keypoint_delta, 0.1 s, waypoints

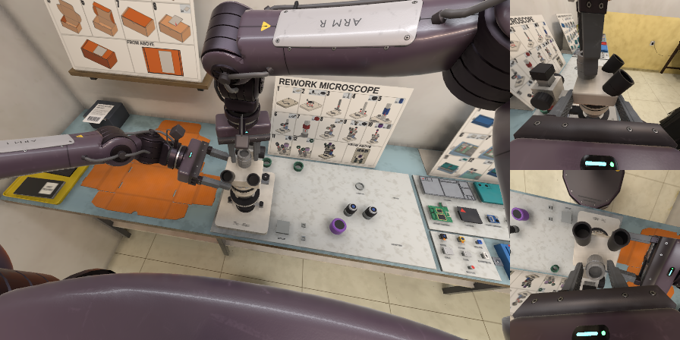R -25 412 329, -1 100 -1, -99 -1 -12, 45. L -68 466 317, 93 34 -12, -14 2 -99, 75. Base. Camera 672, 0 82 57, 100 0 0

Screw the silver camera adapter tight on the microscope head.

R500500499499499506501500497 L501500500501500507498501490 B500500500
